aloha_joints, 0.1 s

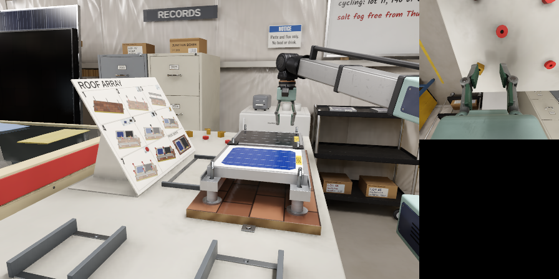R joints -33 101 170 170 0 -101 37, 708 428 972, -1 0 -100, 7 100 0, 44. Torso joints 557. Base. Camera -477 494 1157, 96 19 -22, 20 -98 0
[-0.577, 1.762, 0.170, 0.170, 0.001, -1.768, 0.646, 0.45, 0.557, 0.000, 0.000, 0.000]

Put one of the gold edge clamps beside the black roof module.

[-0.536, 1.722, 0.180, 0.180, -0.003, -1.724, 0.605, 0.45, 0.557, 0.000, 0.000, 0.000]
